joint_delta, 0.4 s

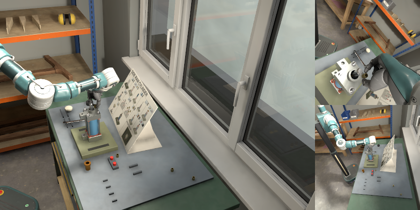R joints -15 62 23 75 99 -92 -95, 342 -517 1004, 0 0 -100, 32 95 0, 9, tips 13 29 125, 19 61 125, 7 45 70, -10 41 63, -21 40 56. Torso joints 873. Base. Camera -777 -1297 1920, 77 30 -56, 40 -91 6

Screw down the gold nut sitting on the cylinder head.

R500500500500500500500491t496513500i505487498m500500500r500500499l500500500 B500500500
